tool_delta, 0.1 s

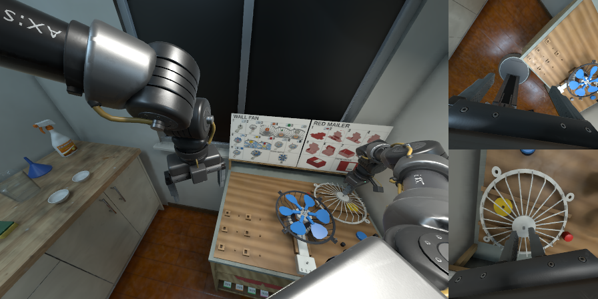R 645 663 469, 0 100 0, -94 0 -33, 22. L -67 333 245, 0 100 0, 93 0 37, 110. Base. Head -22 39. Camera 1635, 0 63 78, 100 0 0

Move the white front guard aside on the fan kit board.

R499502516 L500500500500500500500 B500500500
